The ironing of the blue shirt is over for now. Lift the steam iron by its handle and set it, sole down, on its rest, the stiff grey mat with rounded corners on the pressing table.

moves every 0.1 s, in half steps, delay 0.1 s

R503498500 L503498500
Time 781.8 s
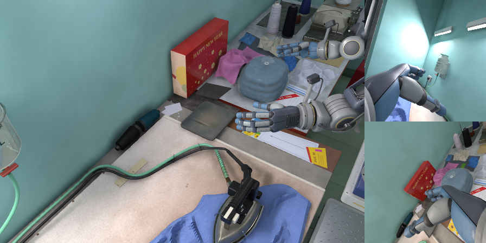C544 R576649486401514496503543590080t513490603i518589604m503590605r489590602e680579448 L531633393416523550555530578081t513510603i518411604m503411605r489410602e645579391

L498498503495502496500
L488498509490504490500
R501498498 L479502514484506482500
L474510520479510478500
L474520523476512476500
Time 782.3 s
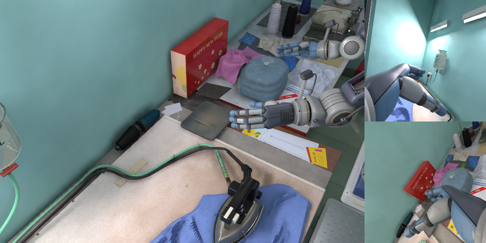C544 R576649486401514497503543590080t513490603i518589604m503590605r489590602e680579448 L528635395421535550560531573081t513510603i518411604m503411605r489410602e645579391

L476524522474512475500
L480524520473514476500
L482528519473514476500
L484530518473514476500
L487530517473516476500
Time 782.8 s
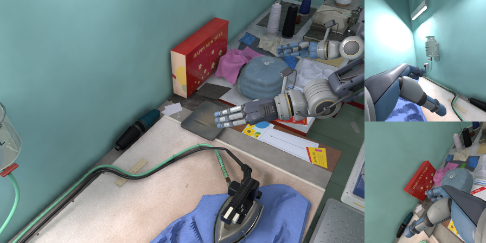C544 R576649486401514496503543590080t513490603i518589604m503590605r489590602e680579448 L522642401437561547575532558081t513510603i518411604m503411605r489410602e640580391

L489532514474516478500
L492532514474516478500
L493532512474516478500
L496532512474518478500
L498536509474518478500
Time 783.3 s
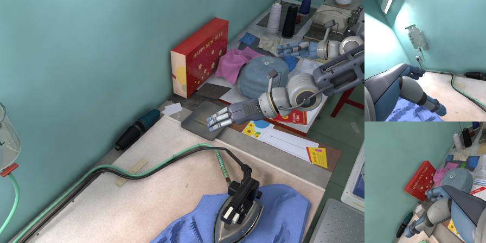C544 R576649486401514497503543590080t513490603i518589604m503590605r489590602e680579448 L520652405459584537589526538081t513510603i518411604m503411605r489410602e632580392

L499534507476518479500
L501534506476518479500
L502534504476520479500
L504534505476520479500
L506534502476520479500
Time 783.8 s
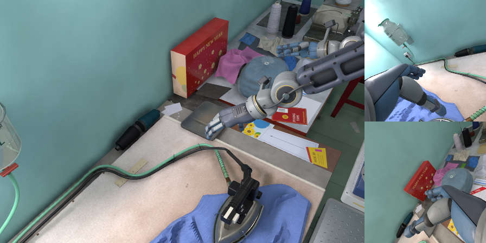C544 R576649486401514496503543590080t513490603i518589604m503590605r489590602e680579448 L520664406486597518598512514081t513510603i518411604m503411605r489410602e624582388

L507536501476520479500
L507534498476520479500t500499500i500501500m500501500r500501500
L508534499476522479500t500496501i500502501r500502500e463514486
L508534499477522477500t500486503i500508502m500506500r500505500
L509534495477522477500t500495501i500504501m500501500
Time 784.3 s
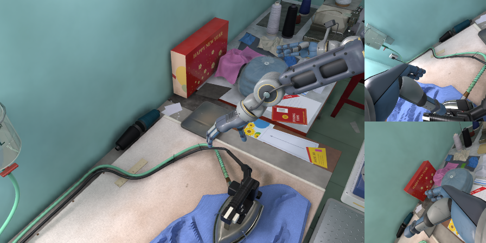C544 R576649486401514496503543590080t513490603i518589604m503590605r489590602e680579448 L522674406508600496599492494081t513508604i518413605m503411605r489412602e614586386

L509534495479522478500t499500500i500501500m500501500r500501500
L511532493479522478500t500501500i500499500m500501500r500503500
L511532493479522478500t500491501i500505501m500504500r500505500
L512532491479522478500t500497500i500504500m500505500
L510532490478522476500m500505500r500504500
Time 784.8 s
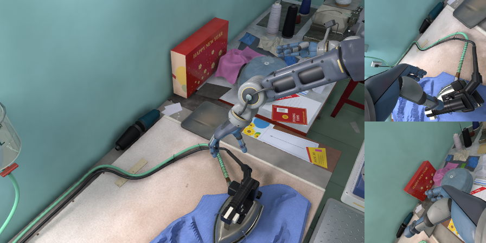C544 R576649486401514497503543590080t513490603i518589604m503590605r489590602e680579448 L525683404525593472592468478069t513499606i518419606m503416605r490418602e604590384

L511532489478522476500t500501499i500501499m500505500r500503500
L511530489480522477500t500502500i500499500m500501500r500504500
L511530489480522477500t500490500i500505500m500503500r500504500
L511530489481522475500t500498500i500504500m500505500r500504500
L510530487481522475500t500500499r500504500
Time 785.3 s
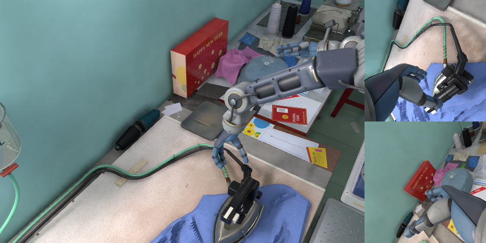C544 R576649486401514497503543590080t513490603i518589604m503590605r489590602e680579448 L528692400536578449576443468061t512496605i518423606m503422605r490424602e594597385

L510530487481522475500t500500499i500503500m500504500
L509530489482522474500r500501500
L510532487484520475500t500495500m500502500
L509530489486518479500t501487500i500507500m500505500
L506526492489512484500t500499500i500499500m500501500
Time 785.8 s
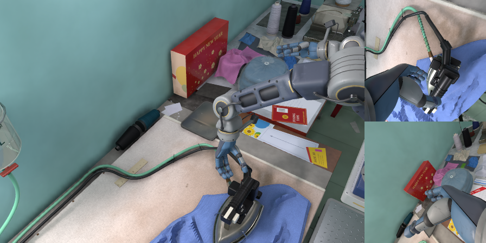C544 R576649486401514497503543590080t513490603i518589604m503590605r489590602e680579448 L530699396541560431555424466055t513494604i518427606m504427605r490427602e583605387

L502516497495506491500t500503500i500499500m500499500
L503506500498502496500e491510495
hold
hold
hold
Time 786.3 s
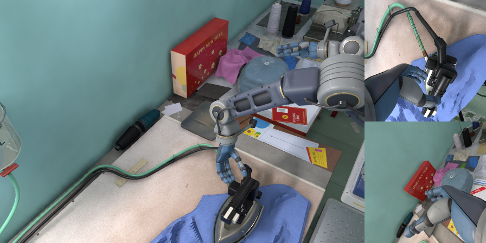C544 R576649486401514497503543590080t513490603i518589604m503590605r489590602e680579448 L531703395541553426547418467054t513494605i518427606m504427605r490427602e579610388

hold
L501496498
hold
L504496498
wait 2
L502500497
L509510485
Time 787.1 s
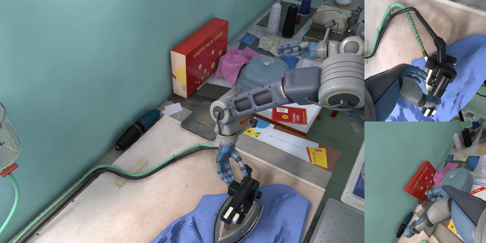C544 R576649486401514497503543590080t513490603i518589604m503590605r489590602e680579448 L531703395541553426547418467054t513494605i518427606m504427605r490427602e580609387

L518520471
L521526460
L523528457
L522526462
L519520466t500497500i500503500m500503500r500503500
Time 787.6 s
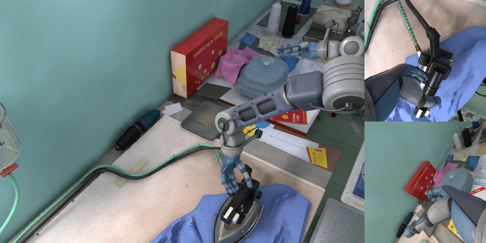C544 R576649486401514497503543590080t513490603i518589604m503590605r489590602e680579448 L535708387541553426547418467054t513494605i518427606m504427605r490427602e581609384

L515516474t500492500
L512512481t500498500
L509506489t500490499i500505500m500504500
Lt500502500i500500499m500501500
hold
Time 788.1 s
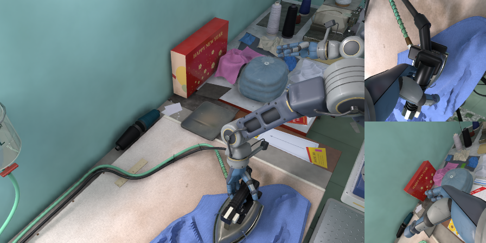C544 R576649486401514497503543590080t513490603i518589604m503590605r489590602e680579448 L538713381541553426547418467044t513488605i518431606m504431605r490430602e581609382

Lt500497500i500505500m500505500r500505500
Lt500496500i500505500
Li500505500m500505500r500505500
Lt500496500i500505500m500505500r500505500
Lt500496500m500505500r500505500
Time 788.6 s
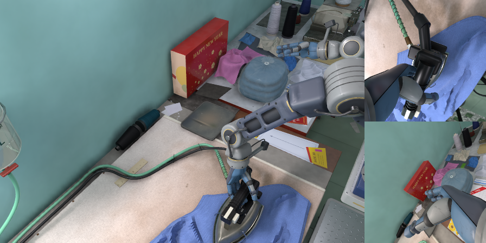C544 R576649486401514496503543590080t513490603i518589604m503590605r489590602e680579448 L538713381541553426547418467036t513485605i518436605m504436605r490434602e581608382

Lt500496500i500505500m500505500r500505500
Lt500496500i500505500m500505500r500505500
Lt500495500i500505500m500505500r500505500
Lt500495500i500505500m500505500r500505500
Lt500495500i500505500m500505500r500505500
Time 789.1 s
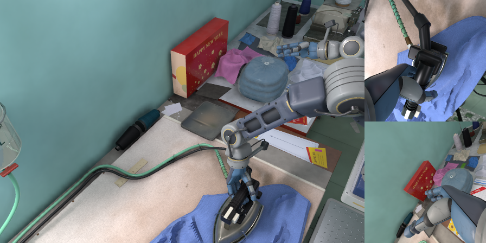C544 R576649486401514496503543590080t513490603i518589604m503590605r489590602e680579448 L538713381541553426547418467023t513479605i517443605m504444605r490442602e581608382

Lt500495500i500505500m500505500r500505500
Lt500495500i500505500m500505500r500503500
Lt500495500i501500500m500505500r500499500
Lt500494500i500499500m500505500
Lt500494500m500506500
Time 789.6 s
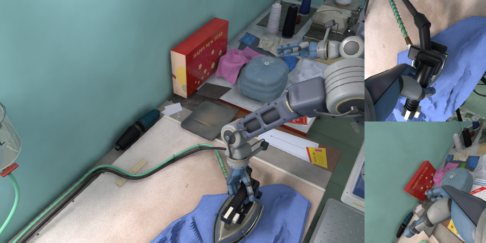C544 R576649486401514496503543590080t513490603i518589604m503590605r489590602e680579448 L538713381541553426547418467009t513472605i518448606m504452606r490447603e581609382

Lt500494500
Lt501487495i500510497m500504498r500503499
Lt503476488i499516494m500507495r500504499
L502496501t503474486i499516494m500508495r500504499
L502484501m501508495r500505499
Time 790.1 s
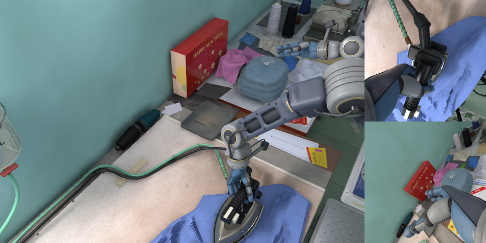C544 R576649486401514496503543590080t513490603i518589604m503590605r489590602e680579448 L538713381541553426547418467000t514464604i517451604m503456605r490447602e581609382

L499468502t502477487i500515494m501508496r500505498
L500454500t502476486i500518492m501509495r501506498
L499446502t504474483r501505498
L498444506
L498452506m498507496r500504499
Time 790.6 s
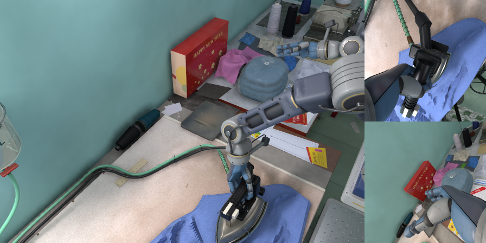C544 R576649486401514497503543590080t513490603i518589604m503590605r489590602e680579448 L539708381542552426546417468000t514460601i517452603m506457604r490448602e584606382

L500470503e512492491
hold
hold
L500488503
hold
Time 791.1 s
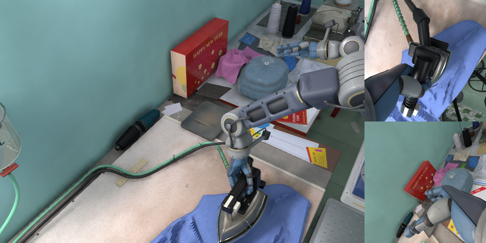C544 R576649486401514496503543590080t513490603i518589604m503590605r489590602e681580448 L538702381542551425546417469000t515457600i515451604m504460602r490451601e586604381

L502490504
L509490515503494502500
L521486529503484502500
L532484547505474504500
L537484559508466503500
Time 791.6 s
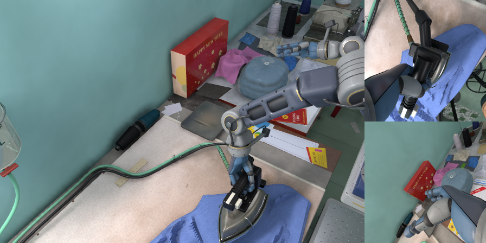C544 R576649486401514497503543590080t513490603i518589604m503590605r489590602e680580448 L540701384546551428548417472000t515457600i515451604m504460602r490451601e586603383

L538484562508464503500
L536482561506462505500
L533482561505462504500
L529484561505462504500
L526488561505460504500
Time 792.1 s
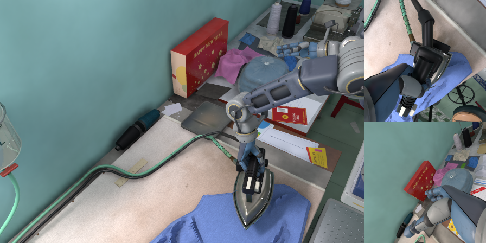C544 R576649486401514497503543590080t513490603i518589604m503590605r489590602e680580448 L551699401567553448555418488000t514457600i515451604m504460602r490451601e588601389

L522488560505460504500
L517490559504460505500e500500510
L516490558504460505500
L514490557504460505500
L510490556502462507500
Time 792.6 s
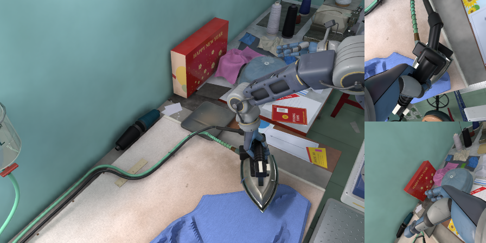C544 R576649486401514497503543590080t513490603i518589604m503590605r489590602e680580448 L557699416580554474557418505000t514457600i516451604m504460602r490451601e588602393

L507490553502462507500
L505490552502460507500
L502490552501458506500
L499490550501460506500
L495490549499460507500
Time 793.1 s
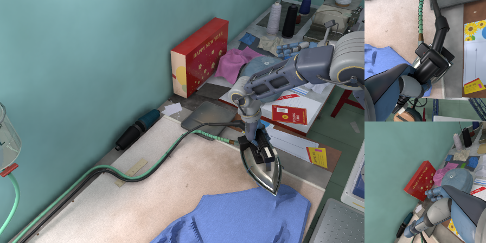C544 R576649486401514497503543590080t513490603i518589604m503590605r489590602e680580448 L560699434583555507552418525000t514457600i516451604m504460602r490451601e588602397

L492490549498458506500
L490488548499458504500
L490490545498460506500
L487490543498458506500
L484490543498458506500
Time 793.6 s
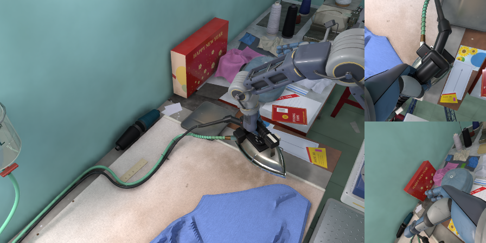C544 R576649486401514497503543590080t513490603i518589604m503590605r489590602e680579448 L558699449574556536541419541000t514457600i516451604m504460602r490450601e588602401

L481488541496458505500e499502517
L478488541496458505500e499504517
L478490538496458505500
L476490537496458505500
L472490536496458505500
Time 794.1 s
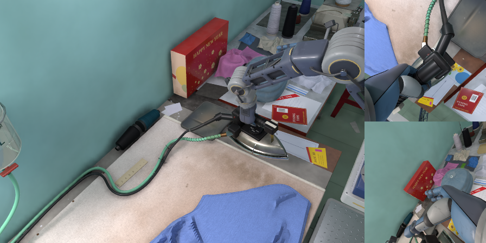C544 R576649486401514497503543590080t513490603i518589604m503590605r489590602e680580448 L553699462556557560525419553000t513458600i516451604m504460602r490450601e587603405

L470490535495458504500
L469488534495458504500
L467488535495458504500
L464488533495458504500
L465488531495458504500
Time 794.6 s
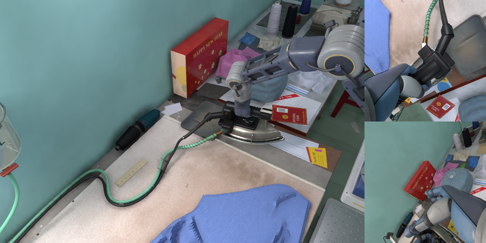C544 R576649486401514497503543590080t513490603i518589604m503590605r489590602e681580448 L545699472533558575507420559000t513458600i516451604m504460602r490450601e587605411

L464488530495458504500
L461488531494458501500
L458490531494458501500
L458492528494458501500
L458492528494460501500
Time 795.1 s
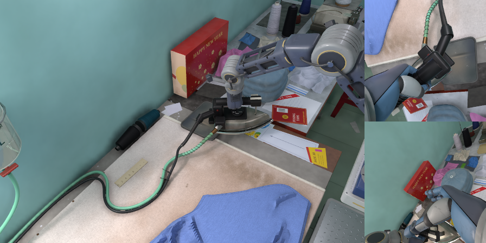C544 R576649486401514497503543590080t513490603i518589604m503590605r489590602e681580448 L534699483503559581486420559000t514458600i516451604m504460602r490450601e587609420

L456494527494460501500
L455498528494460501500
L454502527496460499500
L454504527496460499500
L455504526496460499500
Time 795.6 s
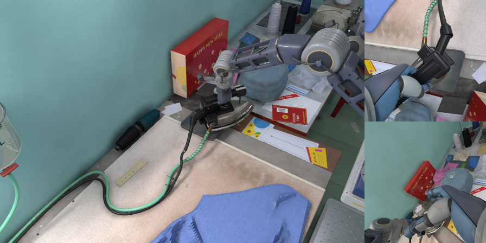C544 R576649486401514497503543590080t513490603i518589604m503590605r489590602e681580448 L520701492474560575466421551000t514458600i516451604m504460602r490451601e585617430

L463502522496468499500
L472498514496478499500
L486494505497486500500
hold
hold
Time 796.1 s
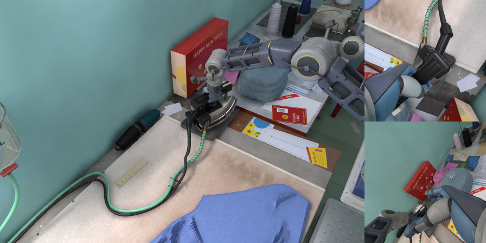C544 R576649486401514497503543590080t513490603i518589604m503590605r489590602e681580448 L508705498454561564453422541000t514458600i516451604m504460602r490451601e583627438

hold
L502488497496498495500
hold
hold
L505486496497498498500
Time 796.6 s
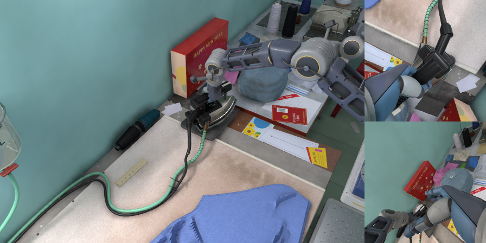C544 R576649486401514497503543590080t513490603i518589604m503590605r489590602e681580448 L508705498454562564453422541000t514458600i516451604m504460602r490451601e583627438

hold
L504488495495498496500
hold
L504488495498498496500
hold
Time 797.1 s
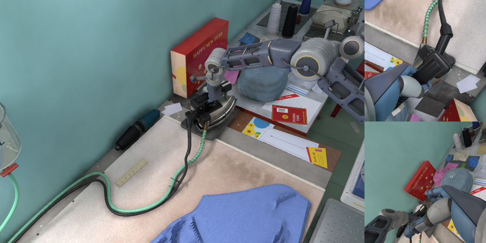C544 R576649486401514496503543590080t513490603i518589604m503590605r489590602e681580448 L508705498454563563452423542000t514458600i516451604m504460602r490451601e583628439

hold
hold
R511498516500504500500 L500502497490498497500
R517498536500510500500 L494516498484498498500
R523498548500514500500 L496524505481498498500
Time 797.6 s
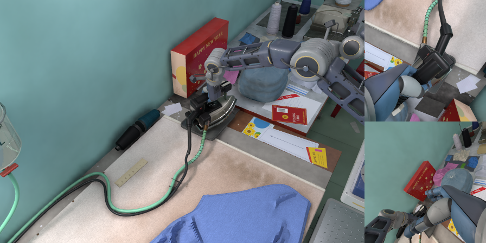C544 R577649487401514498504543590080t513490603i518589604m503590605r489590602e681580448 L508706498454564562452424543000t514458600i516451604m504460602r490451601e583629440

R526498551500516500500 L498518509480498500500
R526498545500514500500 L503512512481498498500
R520498533500510500500 L503510510481498498500
R512498517 L504508508484500498500
L505506504487500497500
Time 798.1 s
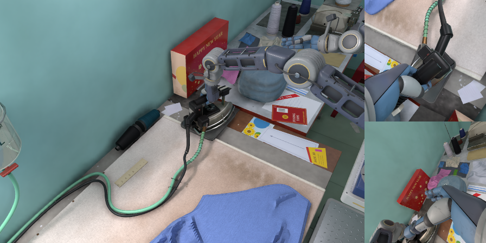C544 R582649500401514510515543589080t513490603i518589604m503590605r489590602e681580449 L506713501453572551452431554000t514458600i515451604m504460602r490451601e582642447

L504502498490498497500
hold
hold
hold
L504498495
